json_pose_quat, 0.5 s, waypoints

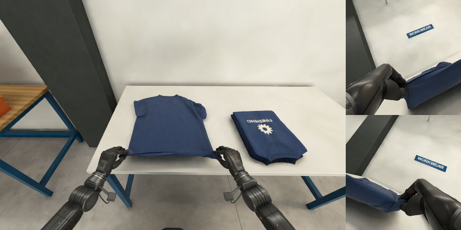R 438 -203 96, 72 37 -59, 61 6 79, 0, tips 16 39 125, 21 50 126, 5 48 125, -12 47 122, -28 49 109. L 439 224 95, 72 -37 -59, -61 6 -79, 0, tips 15 -38 125, 20 -51 126, 4 -48 126, -13 -47 121, -28 -48 110. Base. Head 0 43. Camera 72 0 686, 73 0 -68, 0 -100 0
{"right": {"position": [0.438, -0.203, 0.096], "rotation": [0.191, 0.549, 0.702, 0.411], "gripper": 0.000, "thumb": [0.016, 0.039, 0.125], "index": [0.021, 0.050, 0.126], "middle": [0.005, 0.048, 0.125], "ring": [-0.012, 0.047, 0.122], "little": [-0.028, 0.049, 0.109]}, "left": {"position": [0.439, 0.224, 0.095], "rotation": [0.192, -0.550, 0.701, -0.412], "gripper": 0.000, "thumb": [0.015, -0.038, 0.125], "index": [0.020, -0.051, 0.126], "middle": [0.004, -0.048, 0.126], "ring": [-0.013, -0.047, 0.121], "little": [-0.028, -0.048, 0.110]}, "base": [0.000, 0.000, 0.000], "head": [-0.001, 0.753]}

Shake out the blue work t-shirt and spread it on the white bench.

{"right": {"position": [0.412, -0.204, 0.054], "rotation": [0.189, 0.550, 0.703, 0.410], "thumb": [0.019, 0.070, 0.110], "index": [0.019, 0.031, 0.117], "middle": [0.005, 0.042, 0.121]}, "left": {"position": [0.412, 0.224, 0.053], "rotation": [0.189, -0.551, 0.701, -0.411], "thumb": [0.019, -0.071, 0.109], "index": [0.019, -0.031, 0.117], "middle": [0.005, -0.040, 0.121]}}
